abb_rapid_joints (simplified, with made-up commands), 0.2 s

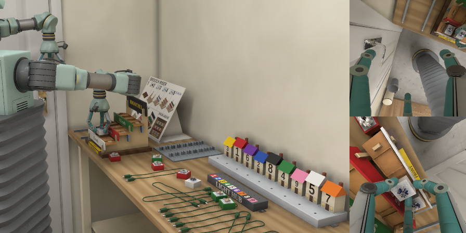R joints 77 40 -84 95 -132 106 131, 519 -218 92, -2 2 -100, 35 94 1, 40, tips 0 -31 147, 18 11 144, -26 17 146. L joints 111 7 -102 50 -108 118 -88, 614 69 340, 0 0 -100, 0 -100 0, 142, tips 0 82 147, 71 -41 147, -71 -41 147. Torso joints 445. Base. Camera -1396 -1044 666, 94 23 -24, 24 -97 1
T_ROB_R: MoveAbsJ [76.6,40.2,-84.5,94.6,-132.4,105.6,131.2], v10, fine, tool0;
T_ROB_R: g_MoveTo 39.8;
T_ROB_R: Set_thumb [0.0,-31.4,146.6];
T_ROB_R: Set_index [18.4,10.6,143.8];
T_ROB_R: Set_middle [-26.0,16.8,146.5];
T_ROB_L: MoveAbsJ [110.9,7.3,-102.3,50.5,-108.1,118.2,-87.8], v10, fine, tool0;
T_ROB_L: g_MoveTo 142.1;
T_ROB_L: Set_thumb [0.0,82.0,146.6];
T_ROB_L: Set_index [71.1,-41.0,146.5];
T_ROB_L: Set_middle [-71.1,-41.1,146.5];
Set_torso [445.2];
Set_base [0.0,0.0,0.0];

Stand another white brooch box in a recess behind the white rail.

T_ROB_R: MoveAbsJ [75.7,40.0,-84.4,94.3,-132.8,104.9,131.9], v40, fine, tool0;
T_ROB_R: g_MoveTo 25.0;
T_ROB_R: Set_thumb [0.0,-25.2,145.0];
T_ROB_R: Set_index [18.5,11.1,143.6];
T_ROB_R: Set_middle [-19.7,7.4,143.5];
Set_base [0.0,0.1,0.0];
